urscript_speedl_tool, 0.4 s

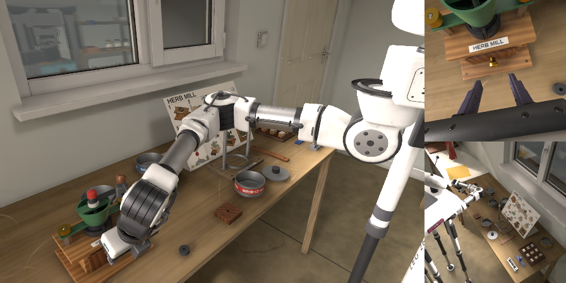R -188 502 444, -36 88 32, 68 1 73, 50. Base. Camera 590, 1 45 90, 100 -2 0

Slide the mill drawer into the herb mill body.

speedl(in_tool([-0.014, -0.001, -0.114, -0.01, -0.01, -0.01]), a=5)
rq_move(140)
set_base([0.000, 0.000, 0.000])
